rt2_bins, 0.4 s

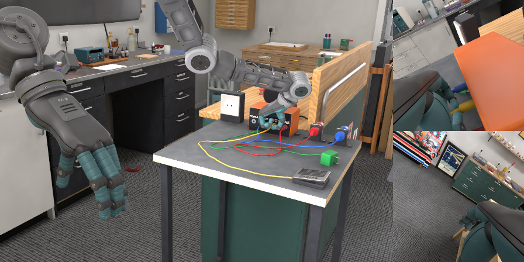R 359 -288 247, 0 0 -100, 100 0 0, 96, tips 15 -12 123, 21 106 124, 4 106 125, -13 107 122. L 185 702 28, 1 17 -98, 99 14 4, 0, tips 18 -38 105, 18 -58 107, 7 -42 70, -10 -40 62. Base. Camera 760 -609 508, -54 78 -33, 82 58 1

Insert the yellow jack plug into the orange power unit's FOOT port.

0 128 128 128 128 128 128 0 128 128 128 128 128 128 128 128 128 128 128 128 128 128 128 128 128 128 239 128 131 129 128 128 128 127 127 130 128 127 129 128 128 128
